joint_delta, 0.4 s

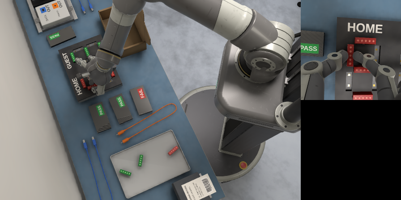R joints 7 62 13 104 -1 -5 53, 649 90 60, 33 19 -92, 61 -79 6, 9, tips 0 -18 176, 30 126 155, 0 14 178, -30 126 156. Torso joints 943. Camera 285 505 1365, 8 -30 -95, -97 -25 0

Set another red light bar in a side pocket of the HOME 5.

R500500500500500500500506t500496500i500500500m500504500r500501500
